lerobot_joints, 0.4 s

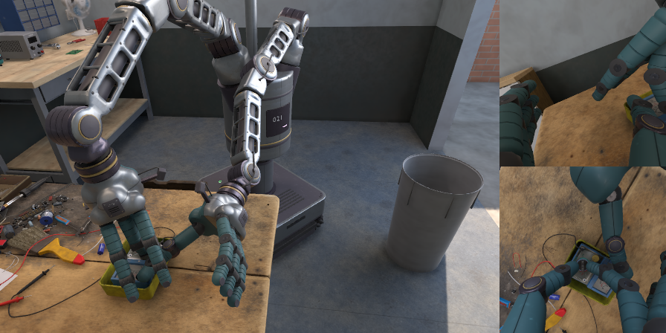R joints 41 46 -21 60 12 66 -43, 549 -822 82, 5 17 -99, 96 -28 0, 15, tips 0 -23 232, 37 164 207, 0 20 235, -37 165 206. L joints -60 114 -54 29 5 -27 111, 739 -800 107, 51 -85 -12, -84 -45 -31, 202, tips 0 120 232, 37 -117 235, 0 -117 235, -37 -117 235. Torso joints 24. Camera 1189 -944 690, -67 50 -55, 61 79 -3
{"right_j1.pos": 41.5, "right_j2.pos": 45.6, "right_j3.pos": -20.5, "right_j4.pos": 59.9, "right_j5.pos": 11.7, "right_j6.pos": 66.0, "right_j7.pos": -43.1, "right_grip.pos": 8, "right_thumb_x.pos": 0.0, "right_thumb_y.pos": -23.5, "right_thumb_z.pos": 231.6, "right_index_x.pos": 36.8, "right_index_y.pos": 163.7, "right_index_z.pos": 206.5, "right_middle_x.pos": 0.0, "right_middle_y.pos": 20.2, "right_middle_z.pos": 234.7, "right_ring_x.pos": -36.8, "right_ring_y.pos": 164.6, "right_ring_z.pos": 206.4, "left_j1.pos": -59.8, "left_j2.pos": 114.3, "left_j3.pos": -53.6, "left_j4.pos": 28.7, "left_j5.pos": 5.1, "left_j6.pos": -26.6, "left_j7.pos": 111.3, "left_grip.pos": 100, "left_thumb_x.pos": 0.0, "left_thumb_y.pos": 119.5, "left_thumb_z.pos": 231.8, "left_index_x.pos": 36.8, "left_index_y.pos": -116.8, "left_index_z.pos": 234.5, "left_middle_x.pos": 0.0, "left_middle_y.pos": -116.8, "left_middle_z.pos": 234.5, "left_ring_x.pos": -36.8, "left_ring_y.pos": -116.8, "left_ring_z.pos": 234.5, "t1.pos": 23.7}

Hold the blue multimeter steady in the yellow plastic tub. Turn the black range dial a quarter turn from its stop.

{"right_j1.pos": 41.6, "right_j2.pos": 46.0, "right_j3.pos": -20.4, "right_j4.pos": 60.1, "right_j5.pos": 11.8, "right_j6.pos": 65.3, "right_j7.pos": -43.2, "right_grip.pos": 8, "right_thumb_x.pos": 0.0, "right_thumb_y.pos": -23.3, "right_thumb_z.pos": 231.6, "right_index_x.pos": 36.9, "right_index_y.pos": 164.0, "right_index_z.pos": 206.4, "right_middle_x.pos": 0.0, "right_middle_y.pos": 20.6, "right_middle_z.pos": 234.8, "right_ring_x.pos": -36.9, "right_ring_y.pos": 164.5, "right_ring_z.pos": 206.5, "left_j1.pos": -59.3, "left_j2.pos": 114.8, "left_j3.pos": -53.5, "left_j4.pos": 27.9, "left_j5.pos": 5.1, "left_j6.pos": -26.4, "left_j7.pos": 111.1, "left_grip.pos": 100, "left_thumb_x.pos": 0.0, "left_thumb_y.pos": 119.6, "left_thumb_z.pos": 231.8, "left_index_x.pos": 36.8, "left_index_y.pos": -116.9, "left_index_z.pos": 234.5, "left_middle_x.pos": 0.0, "left_middle_y.pos": -116.9, "left_middle_z.pos": 234.5, "left_ring_x.pos": -36.8, "left_ring_y.pos": -116.9, "left_ring_z.pos": 234.5, "t1.pos": 23.6}
